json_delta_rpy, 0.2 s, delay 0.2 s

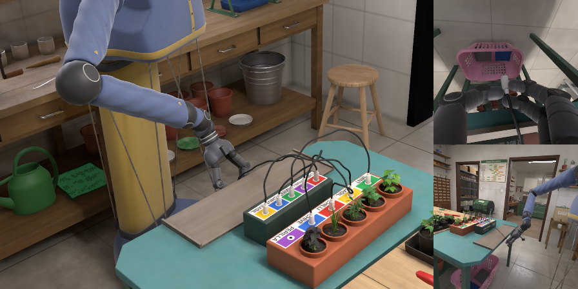R 548 -299 732, 55 -2 -84, 27 95 16, 1, tips 0 -14 159, 15 13 161, -15 5 157. Base. Camera 1500 -1843 1878, -49 73 -47, 85 52 -7

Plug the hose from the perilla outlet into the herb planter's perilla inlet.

{"arm": {"position": {"x": -10.7, "y": -0.2, "z": 18.3}, "rotation": {"roll": 0.5, "pitch": 4.3, "yaw": -0.3}, "grip": 0.00}}
